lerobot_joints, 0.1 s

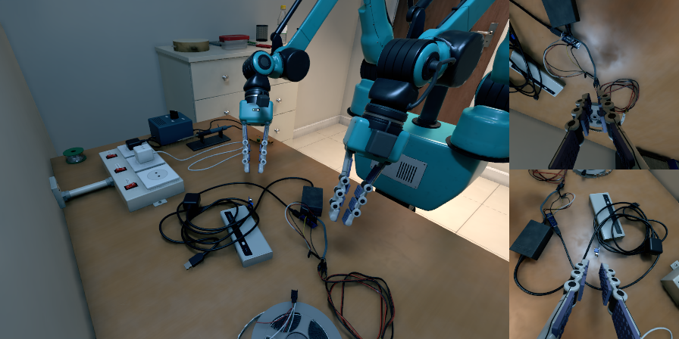R joints 7 33 140 30 72 118, 629 -132 77, 37 44 -82, 76 -65 0, 21. L joints -5 27 128 -4 69 47, 640 139 116, 36 3 -93, -62 75 -22, 13. Torso joints 45. Camera 989 329 429, -52 -67 -53, -79 61 1
{"right_j1.pos": 7.3, "right_j2.pos": 33.2, "right_j3.pos": 139.6, "right_j4.pos": 30.4, "right_j5.pos": 71.5, "right_j6.pos": 118.0, "right_grip.pos": 18, "left_j1.pos": -5.1, "left_j2.pos": 26.7, "left_j3.pos": 128.0, "left_j4.pos": -3.5, "left_j5.pos": 68.9, "left_j6.pos": 47.4, "left_grip.pos": 11, "t1.pos": 44.6}

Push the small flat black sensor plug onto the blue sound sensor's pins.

{"right_j1.pos": 7.3, "right_j2.pos": 33.2, "right_j3.pos": 139.7, "right_j4.pos": 30.4, "right_j5.pos": 71.5, "right_j6.pos": 118.0, "right_grip.pos": 18, "left_j1.pos": -9.6, "left_j2.pos": 27.4, "left_j3.pos": 130.8, "left_j4.pos": -12.6, "left_j5.pos": 65.2, "left_j6.pos": 46.4, "left_grip.pos": 11, "t1.pos": 44.6}
